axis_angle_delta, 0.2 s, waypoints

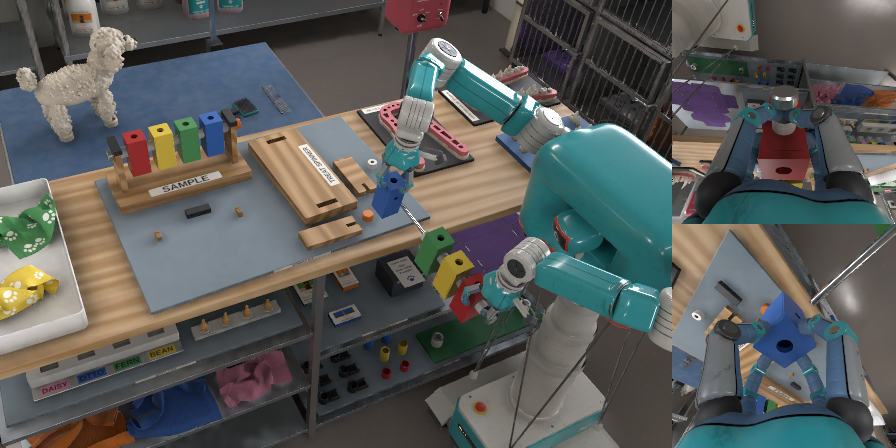R 458 -301 218, 2 -16 -99, 100 9 1, 43, tips 0 -27 122, 28 0 122, 0 29 122, -28 0 121. L 425 59 124, 3 -27 -96, 64 74 -19, 36, tips 0 10 121, 10 0 123, 0 -40 122, -40 0 122. Base. Camera 1200 731 1256, -36 -63 -69, -89 45 6

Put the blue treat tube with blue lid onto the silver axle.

right position: -0.1 0.2 0.2; gripper: 2.8; thumb: 0.0 3.2 -1.9; index: -4.5 -0.1 -3.3; middle: 0.3 -4.4 -3.2; ring: 4.3 -0.1 -3.2
left position: 0.0 0.0 0.2; rotation: -0.99 -0.11 0.00 1.0; gripper: 2.1; thumb: 0.2 -2.2 -1.5; index: -3.8 0.8 -3.7; middle: 0.9 4.1 -2.1; ring: 4.2 0.5 -2.3
base: 0.0 0.0 0.0
